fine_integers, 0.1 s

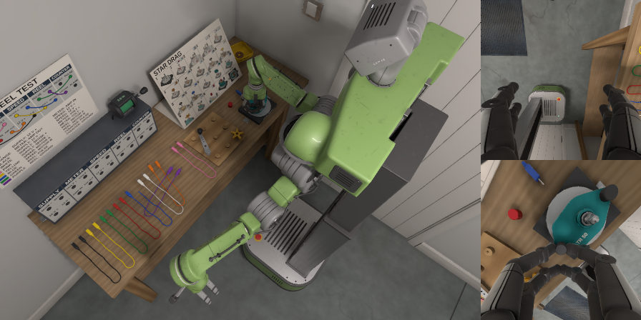R 453 -146 83, 0 0 -100, -76 -65 0, 12, tips 18 -13 146, 18 15 146, -18 5 143, -18 -6 143. L 151 567 152, 1 -1 -100, 100 0 1, 126, tips 18 74 147, 18 -74 147, -18 -74 147, -18 74 147. Base. Camera -26 639 1309, 26 -39 -88, -79 -62 4
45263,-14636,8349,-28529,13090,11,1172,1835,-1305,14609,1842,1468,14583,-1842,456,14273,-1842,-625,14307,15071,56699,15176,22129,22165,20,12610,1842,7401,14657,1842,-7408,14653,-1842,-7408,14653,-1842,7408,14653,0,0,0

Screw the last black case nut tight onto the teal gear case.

46120,-14302,8402,-24091,20142,1,0,1844,272,13890,1842,-994,13405,-1842,-984,13496,-1842,844,13528,15041,56689,15180,22128,22165,21,12610,1842,7401,14657,1842,-7408,14653,-1842,-7408,14653,-1842,7409,14653,1,1,0
